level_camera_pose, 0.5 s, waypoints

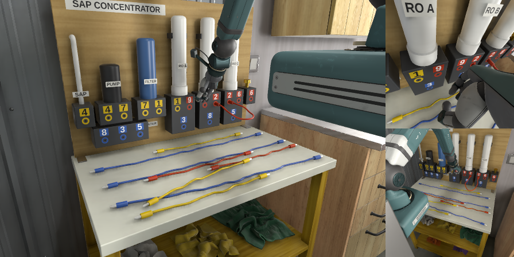R 21 215 943, -47 87 -13, 28 29 92, 8, tips 18 30 107, 18 64 107, 6 43 74. Camera 404, 0 32 95, 100 -1 0
R505554486453587487528529592008t500500500i500500500m500500500

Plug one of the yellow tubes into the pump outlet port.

R489563479469594483492515599008i500500501
